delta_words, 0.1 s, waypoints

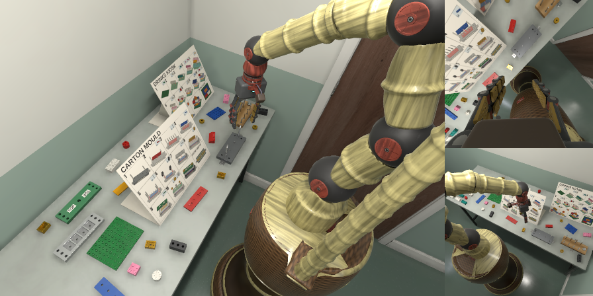R 151 653 716, 2 100 1, 94 -2 33, 67. Base. Camera 993, 8 75 65, 99 -11 0

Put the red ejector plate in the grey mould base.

R left 54 down 14 near 53 tipnear 1 cw 12 tipleft 1 close 16 B500500500
